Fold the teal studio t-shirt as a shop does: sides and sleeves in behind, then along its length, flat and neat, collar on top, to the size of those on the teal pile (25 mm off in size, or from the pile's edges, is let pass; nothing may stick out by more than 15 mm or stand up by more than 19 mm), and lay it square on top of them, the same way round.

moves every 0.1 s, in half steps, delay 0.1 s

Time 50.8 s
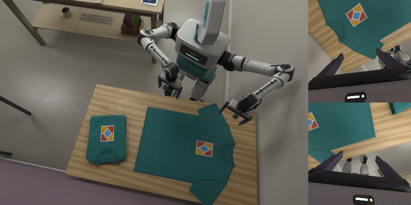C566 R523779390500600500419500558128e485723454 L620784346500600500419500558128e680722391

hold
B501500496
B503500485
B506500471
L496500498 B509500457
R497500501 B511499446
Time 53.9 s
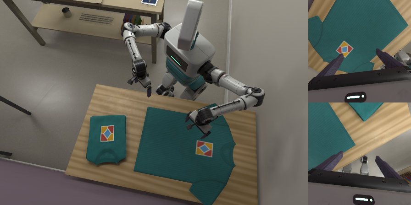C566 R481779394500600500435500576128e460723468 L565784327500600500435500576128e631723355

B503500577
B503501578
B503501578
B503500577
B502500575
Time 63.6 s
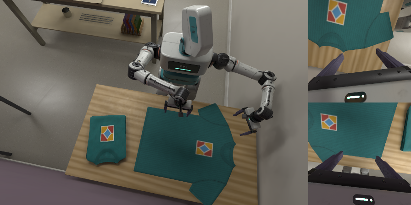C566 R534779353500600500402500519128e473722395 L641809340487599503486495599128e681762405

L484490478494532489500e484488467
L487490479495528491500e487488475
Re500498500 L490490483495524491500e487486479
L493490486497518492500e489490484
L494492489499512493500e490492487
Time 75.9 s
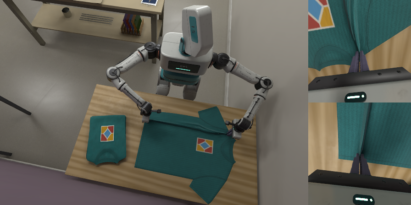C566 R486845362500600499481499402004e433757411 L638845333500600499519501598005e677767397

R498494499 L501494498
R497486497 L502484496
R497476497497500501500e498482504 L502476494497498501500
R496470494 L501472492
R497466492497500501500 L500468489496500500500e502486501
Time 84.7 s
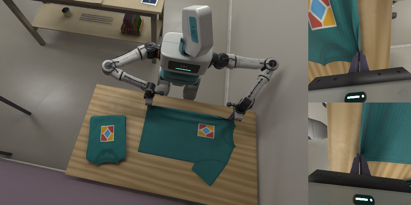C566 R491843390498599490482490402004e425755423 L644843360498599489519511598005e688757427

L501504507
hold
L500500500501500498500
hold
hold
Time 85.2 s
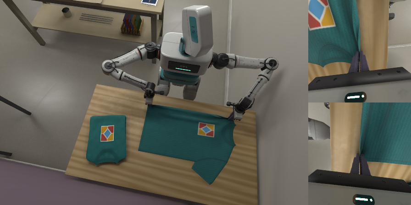C566 R491843391498600491482491402004e424756423 L644844362498600491519509598005e688757427

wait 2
R499500502502500501526 L502500501500500500525
hold
R500502500500500500500
L500502500
hold
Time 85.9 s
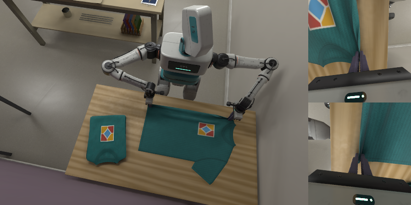C566 R491844392498600492482491402021e425756423 L644844362498600491519509598015e688757427

hold
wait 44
L500500500500500500504
R500494500500500500503 L499494502
R500484500500500500509 L499484502502500501510
R500476500 L499476502
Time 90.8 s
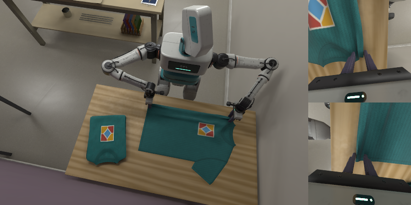C566 R491843392498600492482491402030e425756423 L644843362498600491519509598040e688757427

R502472501503500499516 L498472499503500499506
R503470499 L498468499
R502466496503500499505 L498468499502500501505e502506501
R501462492 L497464492502500501500e499510493
R499460482503500499505 L495460481503500499506
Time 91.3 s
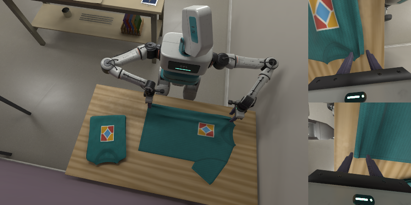C566 R491834391499600493482493402051e424752425 L644834362498600493519507598051e688758428

R494460469504500500500 L495460467
R490462457504500500504 L492462457503500499503
R489470450e510482487 L489468450504500500500
R488480447502500501500e512484483 L489480445
R490490443502500501500e514492478 L490490443503500499500
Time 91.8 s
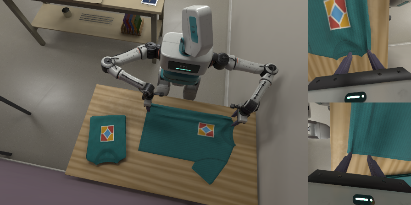C566 R489824380499600496482496402060e426747423 L642824351499600496519504598060e686760417

R489494441503500499500e517496475 L489494441
R488496438 L488496438501500498500
R487496434 L487498435
R487498434500500500500 L487498434501500498500
R487500434502500501500 L487498434502500501500
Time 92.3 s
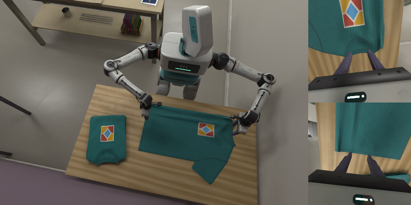C566 R486822363500600498482499402060e431746416 L638823334499600498519502598060e679762400

R487500435 L488498436
R488498438500502500500 L488498438501500498500
R490500443 L489502441e462494453
R490506448500500500500 L491506446
R490512452e523504477 L492510453
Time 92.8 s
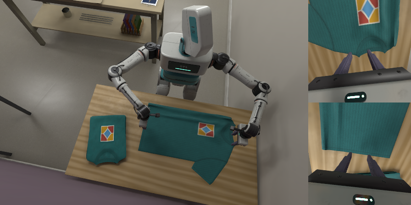C566 R483823346500600501481501402060e438748407 L635823317500600500519500598060e668763385

R491518455e522506479 L490518457
R492522459e522508479 L492524459
R493524462e522512479 L494526463
R495524467 L495524467
R494522473 L495522472
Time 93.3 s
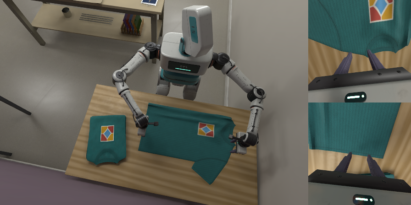C566 R480828335500600501481501402060e445751400 L633828305500600500519500598060e659764377

R495518476 L494518478
R497516481 L497514481
R498510488 L498510488
R498504495
hold
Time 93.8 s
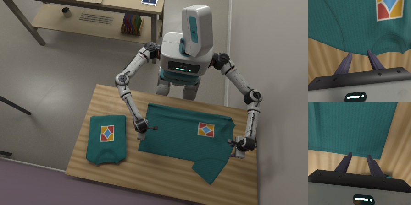C566 R479832330500600500481500402060e448754397 L632832300500600500519500598060e654766373

L501500498
hold
L500500500
R500502500 L500502500
R500504500 L500504500
R500510500 L500510500
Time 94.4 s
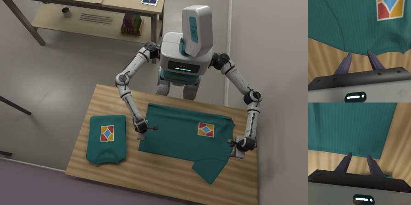C566 R479833330500600500481500402060e448754397 L632833300500600500519500598060e653766373

R500514500 L500514500
R500518500 L500518500
R500522500 L499522497
R500524500 L501524498
R500526500 L500526500
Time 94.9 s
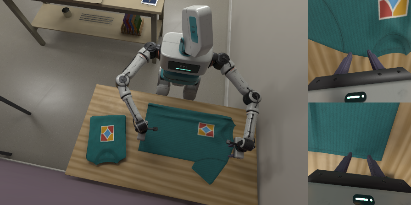C566 R479837330500600500481500402060e449756397 L632837300500600500519500598060e653768372

R500526500 L498526499
R500524500 L498524499
R500522500 L500522500
R500520500 L501518498
R500514500 L500514500
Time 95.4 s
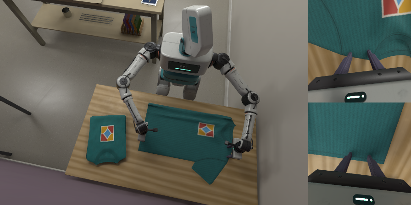C566 R479844330500600500481500402060e449760396 L632844300500600500519500598060e652771372

R500510500 L500510500
R500506500 L500506500
hold
R500506500500500500493 L500506500500500500494
hold
L500506500500500500494
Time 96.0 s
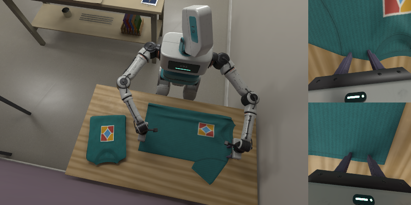C566 R479845330500600500481500402060e449761396 L632845300500600500519500598060e652771372

hold
R500506500500500500494 L500506500500500500494
hold
L500506500500500500493
hold
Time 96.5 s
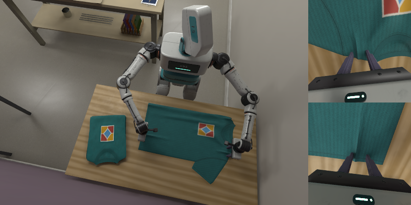C566 R480845329500600500481500402048e449761396 L632845300500600500519500598047e652771372

R500506500502500501494 L501506498500500500495
hold
hold
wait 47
R499506502501500498494 L500506500500500500493
hold
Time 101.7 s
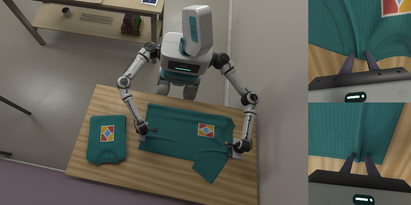C566 R480845329500600500481500402042e450761396 L632845300500600500519500598042e651771372

R500506500500500500493
R500506500500500500504
hold
hold
R499506502502500501495 L501506498500500500494
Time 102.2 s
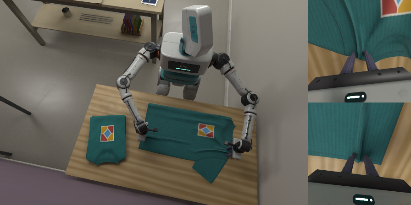C566 R480845329500600500481500402035e449761396 L632845300500600500519500598036e651771372

hold
R497506501500500500493
R497506501500500500504
hold
R500506500502500501494 L500506500500500500494
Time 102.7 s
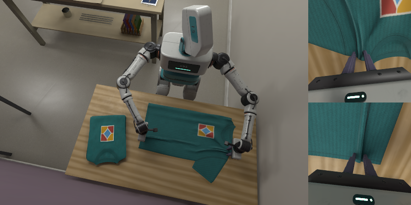C566 R480845330500600500481500402029e449761396 L632845300500600500519500598030e651771372

hold
hold
hold
R497506501500500500494 L500506500500500500493
hold
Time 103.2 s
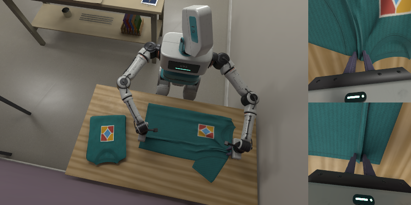C566 R480845329500600500481500402018e450761396 L632845300500600500519500598017e651771372

hold
hold
R497506501502500501494 L502506501500500500494
hold
hold
R499506502500500500488 L501506498500500500488
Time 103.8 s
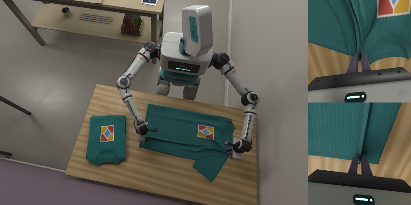C566 R480845329500600500481500402012e450761396 L632845300499600500519500598012e652771372

hold
hold
L502506501
hold
hold
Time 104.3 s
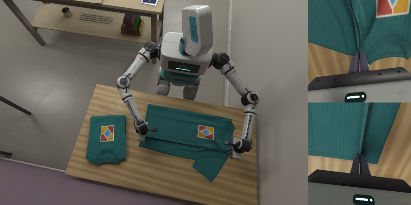C566 R480845330500600500482500402004e449761396 L632845300499600500519501598005e652771372

hold
R499502502 L502502501
R498496504 L503498503
R499490506503500499500 L502490505503500499500
R499484506 L503484508
R499480506504500500500e500482500 L502480510503500499500e506496502
R500476509 L504476511503500499500e506486501
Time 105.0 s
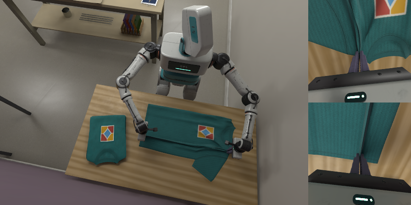C566 R479843331500600501482501402004e448760397 L632844301500600500519500598005e653771373

R502472512504500500500 L505474513504500500500
R503470514504500500500 L503470514504500500500
R504466517504500500500 L504468517507500499500
R502464520507500499500 L505464518507500499500
R502462520510500498500 L506462520507500499500
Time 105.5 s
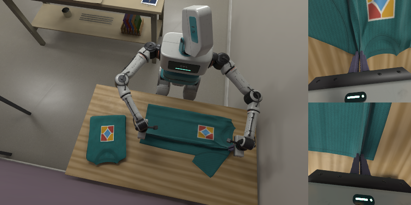C566 R480835334501600504482504402004e447755398 L633836305500600504519496598005e655767374

R503460523510500498500 L505460524508500497500
R504460526509500500500 L506458527510500498500
R505458528509500500500 L505456528510500498500
R506456531510500498500 L507456529510500498500
R505454533510500498500e493474510 L508456532510500498500
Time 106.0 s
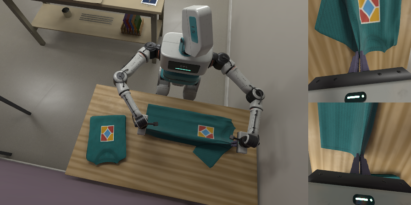C566 R481824341502599512482512402004e446751399 L634824311502599511518489598005e657763375

R505454535510500498500 L507454534512500498500
R506454537512500498500 L507454538512500498500
R507454538512500498500e499490502 L507454538512500498500e511470509
R507454538512500498500e495480511 L507454538510500498500e512460512
R508456543512500498500 L508454541510500498500e513460515
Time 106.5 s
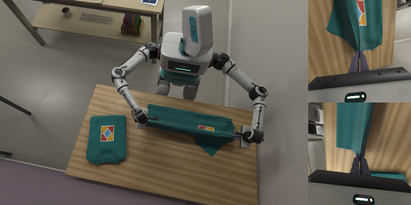C566 R483813349504598520482520404004e444745402 L636813320503598519518480596005e660757377

R508458543510500498500 L508458543512500498500e513464516
R508462543510500498500 L509462545512500498500e513466516
R509462545510500498500 L507462544510500498500e515466522
R509464545509500500500 L509464545507500499500e516460524
R509466545509500500500 L509466545507500499500e515460526
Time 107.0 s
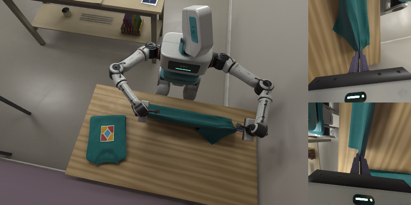C566 R485800362506596529482530406004e441740406 L639800333506596529518471594005e664747382

R509470545509500500500 L509468545509500500500e513464525
R509472545507500499500 L509472545509500500500e512464527
R508476543507500499500e489484519 L510476543507500499500e510468526
R508478543507500499500e494476519 L508478541507500499500e510472526
R508482541507500499500e492482518 L509482539507500499500e509474524
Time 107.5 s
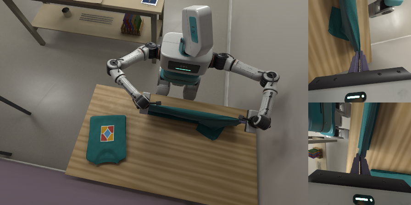C566 R487792375506594535482535408004e438736411 L641792345506594535517465592005e668737390

R507484538507500499500e491490516 L508484536505500498500e509478524
R505486535 L506486535505500498500e509482524
R506488531504500500500 L505488533e508484523
R507490529505500498500 L505490528504500500500e506486520
R504492526 L506492527504500500500e507490518
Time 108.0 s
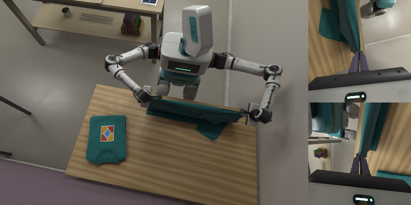C566 R489787385507592539483540410004e436733415 L643788356507592539517461590005e671732397

R503494523503500499500 L506494522e506490516
R503496519504500500500 L503494519503500499500e503492512
R503496514 L503496514e502494510
R502496512 L502498510503500499500e501496507
L502498505e499496502
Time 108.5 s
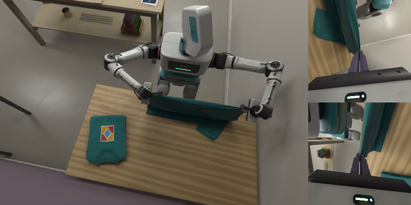C566 R491786391508591542483542411004e434732417 L644786361507591541517459590005e672729401

hold
hold
hold
hold
hold
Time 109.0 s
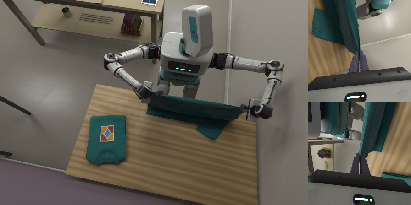C566 R491786391508591542483542411004e434732418 L644786362508591541517458589005e672729401

hold
hold
hold
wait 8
R499504497 L499504497
R500508496 L498508495e502508496
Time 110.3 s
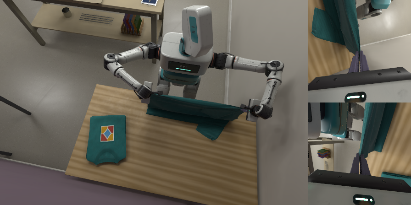C566 R491786391508591542483542411004e434732418 L644786362508591541517458589005e672729401

R499512493500500500500 L500510491e503516493
R498514490 L500514489498500499500
R497516488497500501500 L498516488
R497518486 L497516488497500501500
R497518486 L498518484e498512488
